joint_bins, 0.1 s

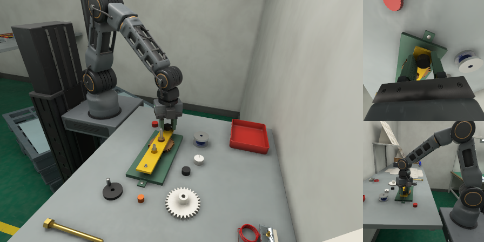R joints 21 15 115 0 51 38, 430 -142 62, -1 0 -100, 85 52 -1, 34. Torso joints 479. Base. Camera 621 -750 482, -19 83 -53, 97 25 5

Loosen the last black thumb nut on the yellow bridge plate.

128 128 128 129 128 168 92 128 128 128 128
